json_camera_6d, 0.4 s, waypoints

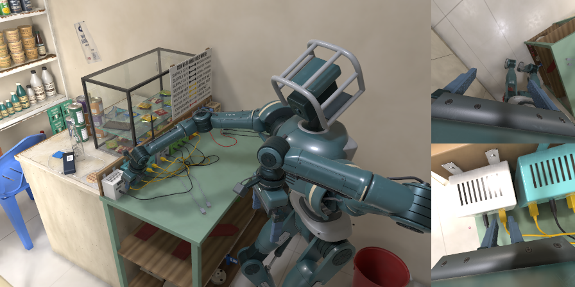R -382 184 1507, -37 65 66, 49 -46 74, 23. L 127 197 867, -2 85 53, -26 -52 82, 110. Base. Camera 1800, 2 -85 -53
{"right": {"position": [-0.382, 0.184, 1.507], "rotation": [-0.785, -0.601, 0.151, 0.494, -0.460, 0.737], "gripper": 0.023}, "left": {"position": [0.127, 0.197, 0.867], "rotation": [-0.965, 0.127, -0.230, -0.263, -0.516, 0.815], "gripper": 0.110}, "base": [0.000, 0.000, 0.000]}

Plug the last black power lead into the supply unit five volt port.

{"right": {"position": [-0.304, 0.175, 1.452], "rotation": [-0.784, -0.603, 0.149, 0.493, -0.459, 0.739], "gripper": 0.023}, "left": {"position": [0.128, 0.197, 0.868], "rotation": [-0.965, 0.127, -0.231, -0.263, -0.516, 0.815], "gripper": 0.110}, "base": [0.000, 0.000, 0.000]}
